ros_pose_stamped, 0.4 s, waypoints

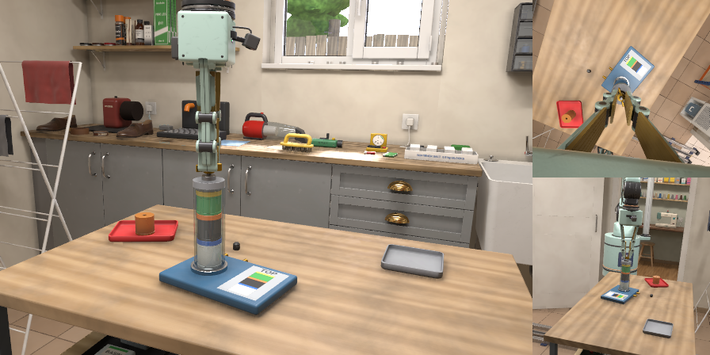R 713 -189 1087, 0 0 -100, -19 -98 0, 18. Base. Camera 689 -975 1220, 16 96 -21, 99 -16 3
pose: {position: {x: 0.7134, y: -0.1891, z: 1.0865}, orientation: {x: 0.995, y: -0.095, z: 0.000, w: 0.000}}
gripper: {position: 0.0175}
base: {forward: 0.0000, left: 0.0000, turn_left: 0.000}

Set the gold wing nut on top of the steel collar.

pose: {position: {x: 0.7134, y: -0.1890, z: 1.0856}, orientation: {x: 0.963, y: -0.268, z: 0.000, w: 0.000}}
gripper: {position: 0.0278}
base: {forward: 0.0001, left: 0.0001, turn_left: 0.000}
